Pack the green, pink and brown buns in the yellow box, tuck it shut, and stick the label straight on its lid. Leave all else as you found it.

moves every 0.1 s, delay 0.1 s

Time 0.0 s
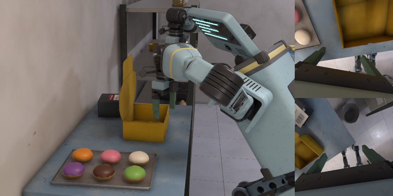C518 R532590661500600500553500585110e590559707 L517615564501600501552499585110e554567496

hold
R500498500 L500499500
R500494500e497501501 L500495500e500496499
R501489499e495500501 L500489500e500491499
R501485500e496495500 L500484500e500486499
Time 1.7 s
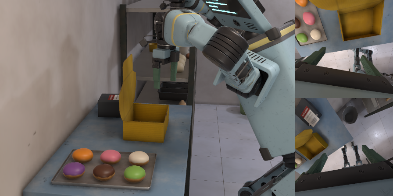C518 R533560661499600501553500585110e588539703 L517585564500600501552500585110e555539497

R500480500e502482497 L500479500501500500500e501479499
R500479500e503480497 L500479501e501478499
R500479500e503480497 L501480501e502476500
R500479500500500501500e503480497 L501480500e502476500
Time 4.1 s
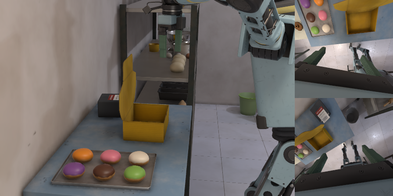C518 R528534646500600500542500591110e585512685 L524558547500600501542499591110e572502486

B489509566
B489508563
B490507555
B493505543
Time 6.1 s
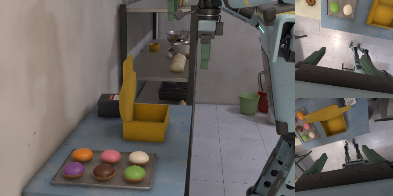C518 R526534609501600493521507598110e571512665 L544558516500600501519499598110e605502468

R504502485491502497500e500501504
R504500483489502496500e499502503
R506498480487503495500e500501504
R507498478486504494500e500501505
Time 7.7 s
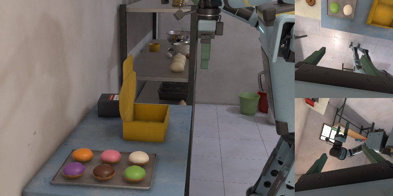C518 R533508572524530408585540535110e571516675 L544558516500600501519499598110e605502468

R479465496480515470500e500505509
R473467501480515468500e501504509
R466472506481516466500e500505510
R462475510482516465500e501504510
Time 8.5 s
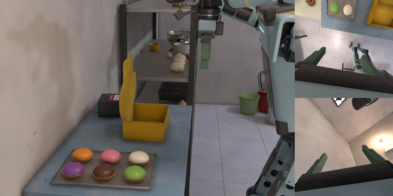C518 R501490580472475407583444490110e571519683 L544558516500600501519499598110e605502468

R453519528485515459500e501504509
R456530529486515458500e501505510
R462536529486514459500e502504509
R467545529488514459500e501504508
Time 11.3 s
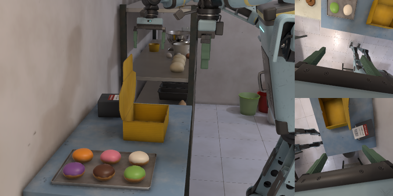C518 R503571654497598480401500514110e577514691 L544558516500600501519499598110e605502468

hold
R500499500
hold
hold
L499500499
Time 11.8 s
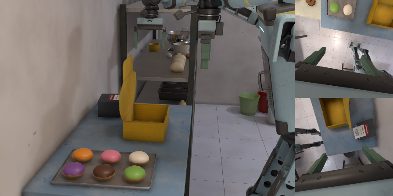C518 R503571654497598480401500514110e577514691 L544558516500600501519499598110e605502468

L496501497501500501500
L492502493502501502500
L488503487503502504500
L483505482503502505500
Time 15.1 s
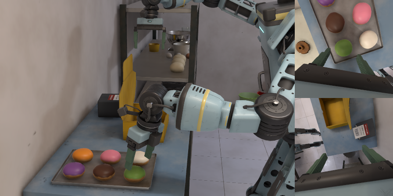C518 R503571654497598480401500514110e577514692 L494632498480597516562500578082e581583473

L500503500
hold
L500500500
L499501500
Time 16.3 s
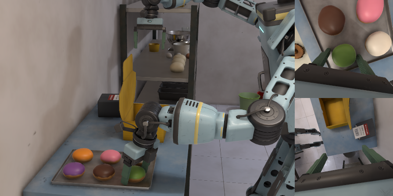C518 R503571654497598480401500514110e577514692 L492643500480597516562500579071e579587477

L499504499
L499504499499500501497
hold
hold
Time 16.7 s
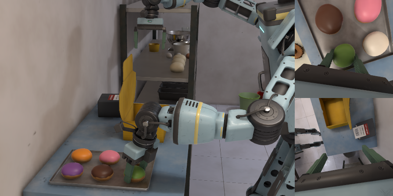C518 R503571654497598480401500514110e577514692 L492643500479596516562500579056e579587477

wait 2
L500497498
L501488500
L502476511500497500503
L505469524500493500500
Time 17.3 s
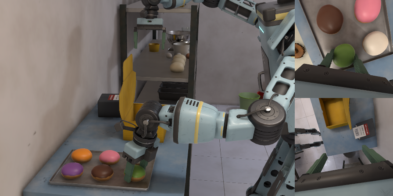C518 R503571653497598480401500514110e577514692 L492640500479597515561500579056e580586476

L505471536500492500497
L504477543500493500500
L504483547500494500500
L504486548500494500500
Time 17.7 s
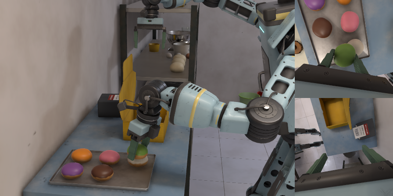C518 R503571654497598480401500514110e577514692 L494628516477596513552501586056e576587479

L504487549500494500500
L504488550500494499500
L503490550500495499500
L503492550500495500500
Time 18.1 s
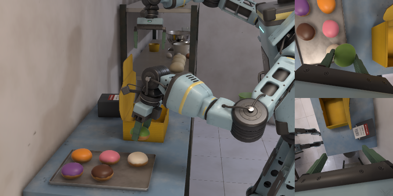C518 R503571654497598480401500514110e577514692 L496622538476597511544501590056e568591490

L503494550500494500500
L503495551501494500500
L503496551501495500500
L503497550500495500500
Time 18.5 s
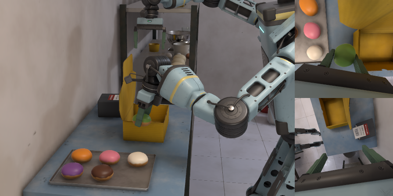C518 R503571654497598480401500514110e577514692 L497619560475596509536500593056e560594505

L503499550500495500500
L503501551500494500500
L503502551500494500500
L503503551500494500500
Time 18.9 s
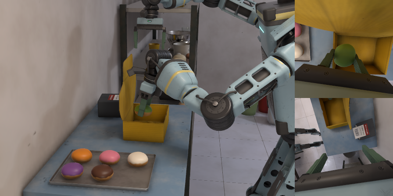C518 R503571654497598480401500514110e577514692 L498619583475597507528501596056e555595524

L503505549500493500500
L502506545500493501500
L500507531501494501500
L499508517501495500500
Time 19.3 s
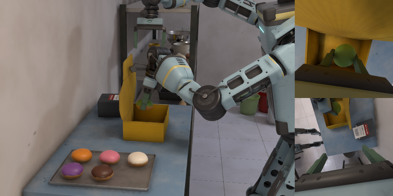C518 R503571654497598480401500514110e577514692 L500621603474596504518501598056e553594540

L499506506
hold
hold
hold
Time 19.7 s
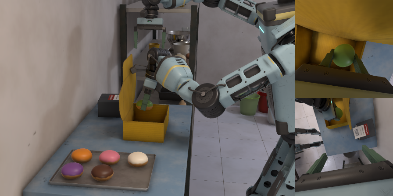C518 R503571654497598480401500514110e577514692 L499623606474596504514500599056e554594542

L498508501
L497517502
L495527502
L492533502
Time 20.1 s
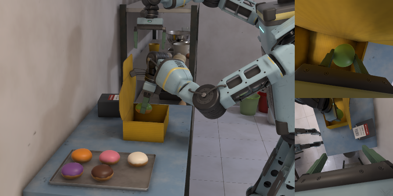C518 R503571654497598480401500514110e577514692 L498629607474597504515500599056e555596543

L491535501
L491531501
L494521501
L497511500500499501517
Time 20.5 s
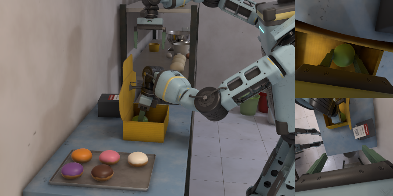C518 R503571654497598480401500514110e577514692 L494642607474597504515500599056e557598545

L498505499
L500506500
hold
L500506500499500499500
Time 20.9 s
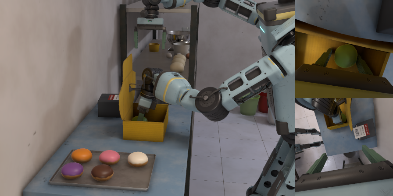C518 R503571653497598480401500514110e577514691 L494642607473596504514500599072e557598545

hold
hold
L502499500
L505490500
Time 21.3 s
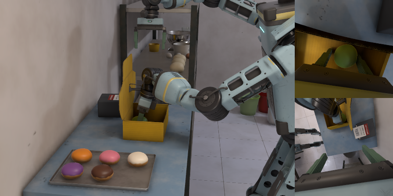C518 R503571654497598480401500514110e577514692 L494642607474597504514500599073e557599545

L507476498499502500500
L507464494500505501500e493491487
L504467480500508500500
L498474464500511499500
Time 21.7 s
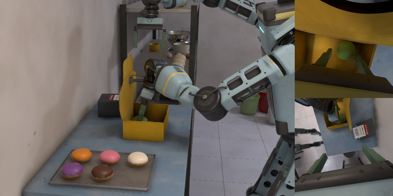C518 R503570654497598480401500514110e577513692 L497630603474596505521500598073e555596539

L493480455500512499500
L492484453500512500509
L492488452500511500500
L491491451499510500500
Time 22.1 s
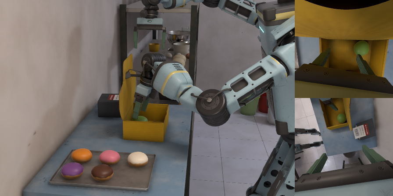C518 R503571654497598480401500514110e577514692 L493622583475596510538500593082e555594521

L489495451499510500500
L488499451500510499500
L487503451500510499500
L485505451500511500500
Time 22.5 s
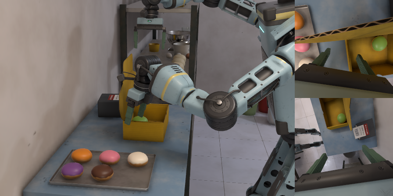C518 R503571654497598480401500514110e577514692 L488622561478597513552501586082e558591506

L484507452500511500500
L483508453500511500500
L481510454500511500500
L479511456500512501500
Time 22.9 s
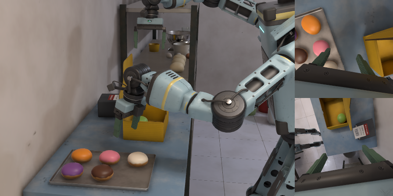C518 R503571654497598480401500514110e577514692 L481626540480597517566500575082e560587498

L480511459500513501500
L482511465500513500500
L487512479499510500500
L493512493499506501500
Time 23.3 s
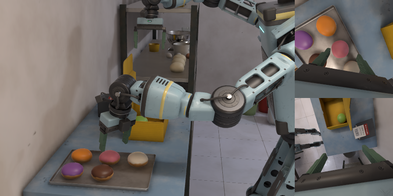C518 R503571654497598480401500514110e577513692 L473631526484597520578500562082e558583498

L498507499499503501500
L500502500
L500500500500500500500
hold
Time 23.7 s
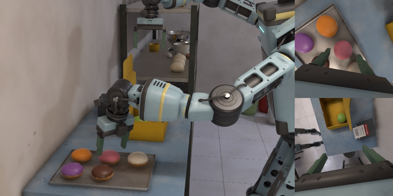C518 R503571654497598480401500514110e577514692 L472633525484597520580501560082e557583498

hold
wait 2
L498507500
L497514500
L496520502
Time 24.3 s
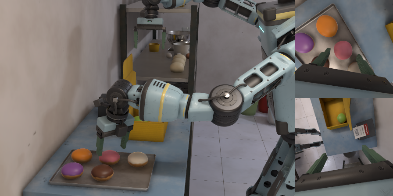C518 R503571654497598480401500514110e577514692 L472635525484597520580501560082e557584500

L496522504
L497517504
L498509501500500500476
L499504501
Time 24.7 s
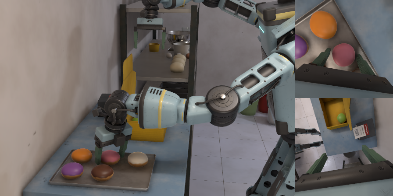C518 R503571654497598480401500514110e577514691 L470643527484597520580501560082e556585504

hold
hold
L500502499499500500497
hold
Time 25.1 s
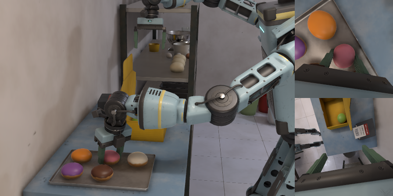C518 R503571654497598480401500514110e577514691 L470643527484597521580500560056e556585504

hold
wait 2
L500495499
L502488499500499500503
L505480504500495501500
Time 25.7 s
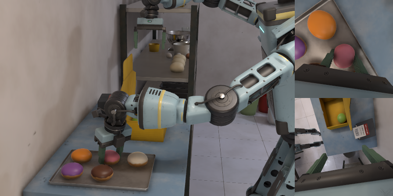C518 R503571654497598480401500514110e577514691 L471642527484597520580500560055e556585503

L510478511500490501500e508500485
L517478522500487500497
L523479532500487499500
L524480537500487499500
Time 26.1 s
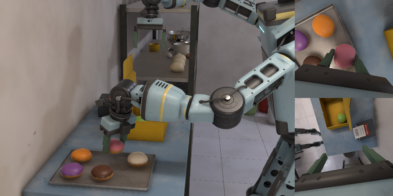C518 R503571654497598480401500514110e577514691 L476632534481597517570501572056e560587497

L523480538501487500500
L523481540501487500500
L522483540500487499500
L519485542500487499500
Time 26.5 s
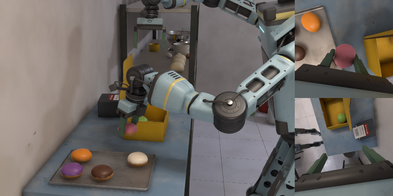C518 R503571654497598480401500514110e577514691 L488622553477597513552501586056e560590501

L517487544500487500500
L516491545500486500500
L514496545500486500500
L511502542500485500500
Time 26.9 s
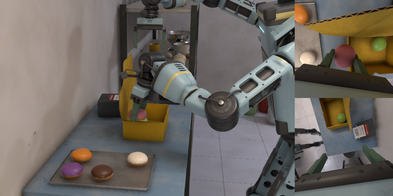C518 R503571654497598480401500514110e577514691 L494618570475596508535501594056e556593513

L508506537501485500500
L504509525501488500500
L501510512500492500500
L500506503
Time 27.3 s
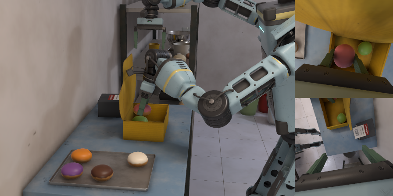C518 R503571654497598480401500514110e577514691 L497621583474596504516501599056e555595524

L500502500500499500500
L500500500
hold
L499501500
L498506501
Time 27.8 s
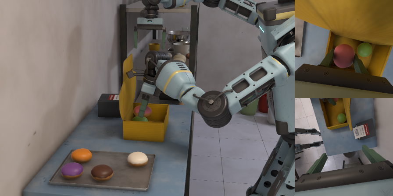C518 R503571654497598480401500514110e577514691 L497622584474596503514501599056e555596524

L496512502
L494521503
L492527504
L492531503
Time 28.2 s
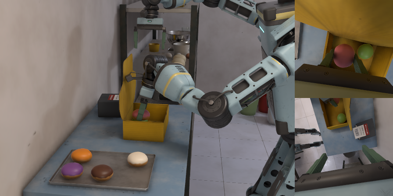C518 R503571654497598480401500514110e577514691 L495628585474596503514501599056e557597526

L492530501
L492527500
L494522501
L497514501
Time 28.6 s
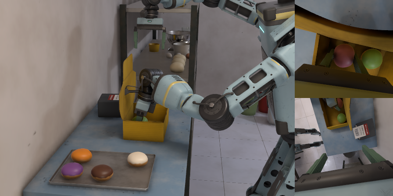C518 R503571654497598480401500514110e577514691 L491641586474597503514501599056e558600528

L498506500500500500517
L499506499
hold
hold
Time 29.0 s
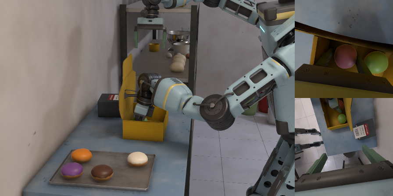C518 R503571653497598480401500514110e577514691 L490642586474596504514500599072e558600528

L500506500
hold
hold
L502499500
L505490500
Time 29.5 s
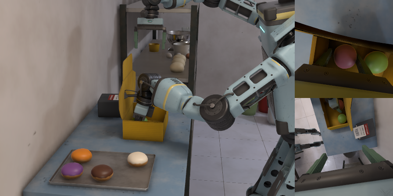C518 R503571654497598480401500514110e577514691 L490642586474596504514500599072e558600528

L508474499e495494492
L509460498e493489491
L510455494500500500500
L508453489
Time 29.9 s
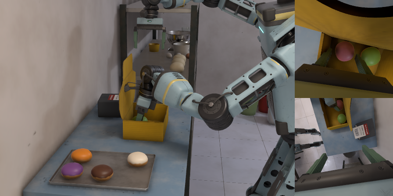C518 R503571654497598480401500514110e577513692 L494630585474596503514501599073e556597524

L503458478
L496465468500500500509e494483476
L491477459e498484469
L488489453e503488468
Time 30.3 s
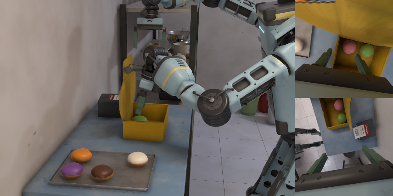C518 R503571654497598480401500514110e577513692 L494613574473596503514501599081e554590515

L486498451
L485503451
L486507451
L486509451
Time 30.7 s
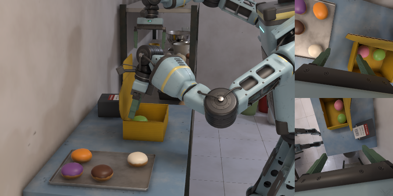C518 R503571654497598480401500514110e577514692 L488613552474596503514500599082e558587502

L486510452
L486511452
L485512452
L485513452
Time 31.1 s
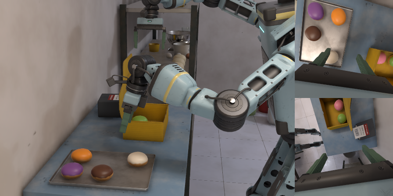C518 R503571654497598480401500514110e577514692 L482617531474596503514500599082e562585493

L485513453
L484514454
L483518457
L484520463
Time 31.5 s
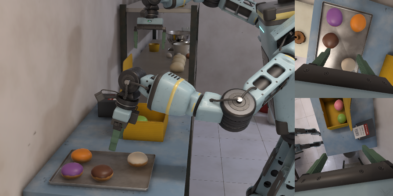C518 R503571654497598480401500514110e577513692 L475624510474597503514500599082e563583490

L488519477
L492516492
L497510500
hold
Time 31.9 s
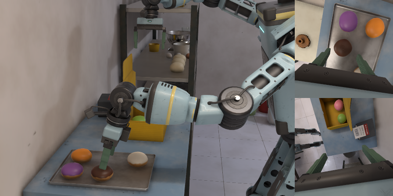C518 R503571654497598480401500514110e577514691 L470632502474597503515500599082e561583492

L500500500
hold
L499501500
L498507500
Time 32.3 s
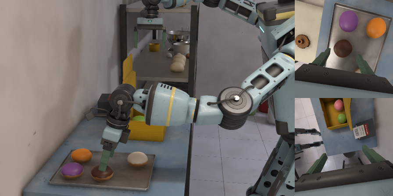C518 R503571654497598480401500514110e577514691 L470632502474597503514501599082e561583492

L496515500
L494522500
L493524500
L494518500
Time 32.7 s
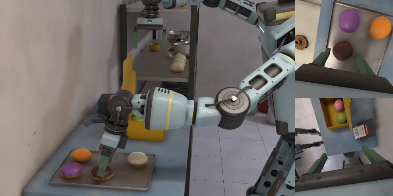C518 R503571654497598480401500514110e577514691 L468639502474597503515501599082e559585496

L496510500500499501476
L498504500
hold
L500502499
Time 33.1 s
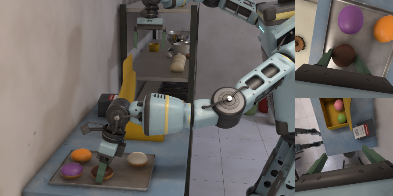C518 R503571654497598480401500514110e577513691 L467643502473596503514500599058e559585498

L500502499500500500497
hold
L500502499
L500501499
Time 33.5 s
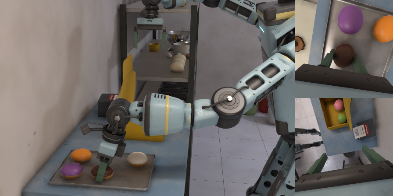C518 R503571654497598480401500514110e577514691 L467643502473596504514500599056e559585498

L501494499
L503485501
L510476514500500500503
L518474528e510502485
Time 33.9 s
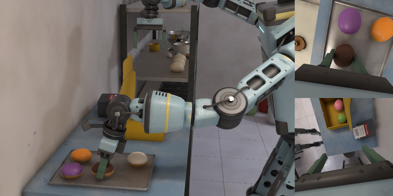C518 R503571653497598480401500514110e577513691 L469637504473596504514500599055e561585495

L522478538
L523482544499501499497
L523485547
L523486548
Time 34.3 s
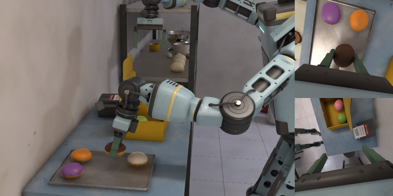C518 R503571654497598480401500514110e577514691 L478628522474596503514501599056e564588492

L524487548
L524488547
L523489547
L523490548501500499503
